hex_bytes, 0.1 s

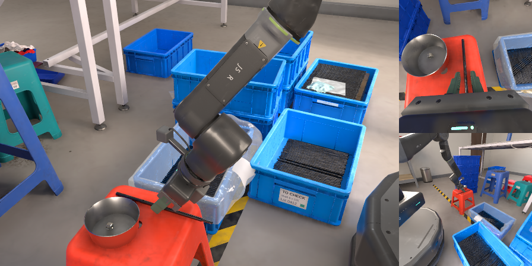R -80 527 554, -54 81 23, 39 0 92, 24. Camera 815, 0 54 84, 100 0 0

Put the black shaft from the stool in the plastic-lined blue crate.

800800800800800800C90
